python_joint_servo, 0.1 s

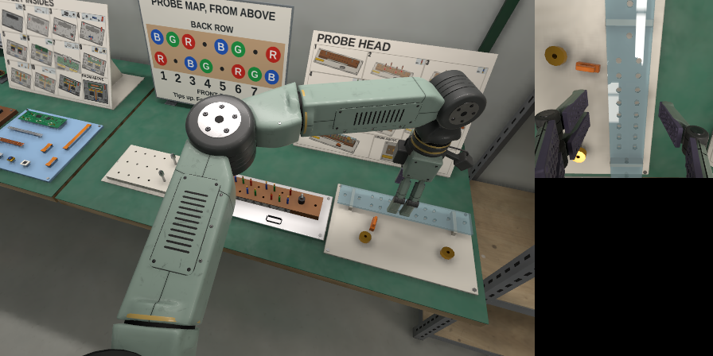R joints -12 104 92 80 75 91 22, 744 -278 82, 0 0 -100, 100 1 0, 76. Torso joints 586. Base. Camera 280 -122 621, 60 20 -77, 30 -95 -1
arm.servo_j([-0.215, 1.824, 1.603, 1.391, 1.313, 1.589, 0.392])
arm.gripper.move(0.076)
torso.move(0.586)
base.move(0.000, 0.000, 0.000)

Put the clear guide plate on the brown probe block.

arm.servo_j([-0.160, 1.801, 1.624, 1.340, 1.337, 1.568, 0.392])
